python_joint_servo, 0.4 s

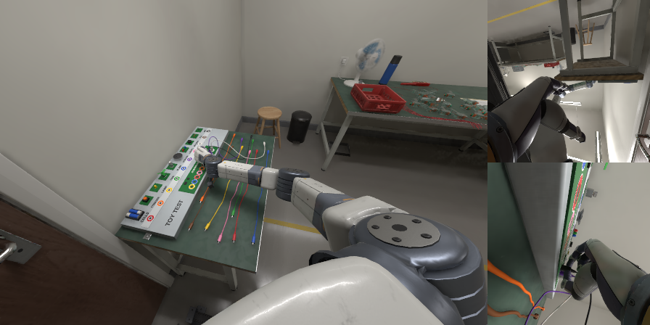R joints 51 22 -66 62 -19 -37 12, 785 -198 797, 68 -59 -44, 67 74 5, 2, tips 18 33 107, 19 56 111, 6 45 62, -10 43 56, -22 42 51. L joints -41 13 11 54 144 -107 56, 92 278 676, 68 -20 70, -24 85 47, 96, tips 15 12 123, 21 -106 124, 4 -106 125, -13 -107 122, -28 -104 102. Torso joints 660. Base. Head -30 44. Camera 120 -40 1375, 62 -35 -70, -50 -87 0
right.servo_j([0.882, 0.383, -1.149, 1.083, -0.326, -0.639, 0.203])
right.gripper.move(0.002)
right.move_thumb(0.018, 0.033, 0.107)
right.move_index(0.019, 0.056, 0.111)
right.move_middle(0.006, 0.045, 0.062)
right.move_ring(-0.010, 0.043, 0.056)
right.move_little(-0.022, 0.042, 0.051)
left.servo_j([-0.717, 0.225, 0.196, 0.934, 2.517, -1.859, 0.985])
left.gripper.move(0.096)
left.move_thumb(0.015, 0.012, 0.123)
left.move_index(0.021, -0.106, 0.124)
left.move_middle(0.004, -0.106, 0.125)
left.move_ring(-0.013, -0.107, 0.122)
left.move_little(-0.028, -0.104, 0.102)
torso.move(0.660)
base.move(0.000, 0.000, 0.000)
head.move(-0.519, 0.776)

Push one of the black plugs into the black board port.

right.servo_j([0.883, 0.400, -1.151, 1.126, -0.302, -0.665, 0.183])
right.gripper.move(0.012)
right.move_thumb(0.017, 0.029, 0.107)
right.move_index(0.017, 0.066, 0.108)
right.move_middle(0.006, 0.044, 0.070)
right.move_ring(-0.010, 0.040, 0.062)
right.move_little(-0.022, 0.041, 0.054)
left.servo_j([-0.716, 0.225, 0.196, 0.933, 2.517, -1.860, 0.984])
head.move(-0.517, 0.776)
